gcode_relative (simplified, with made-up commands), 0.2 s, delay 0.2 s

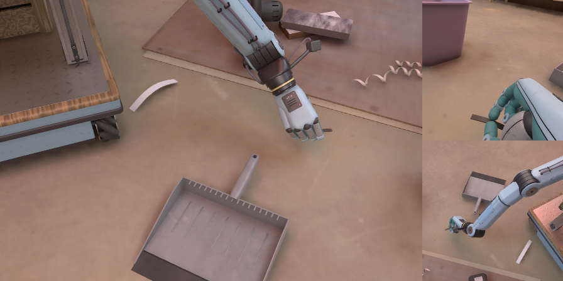R 541 701 51, 17 50 -85, 97 -22 7, 0, tips 18 35 106, 19 53 109, 6 44 68, -10 41 61, -21 40 55. Camera 1106 217 783, -64 24 -73, 35 94 0

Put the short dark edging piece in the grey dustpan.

G91 G1 X16.5 Y-29.6 Z15.0 A0.1 B0.0 C-1.1 S0.0
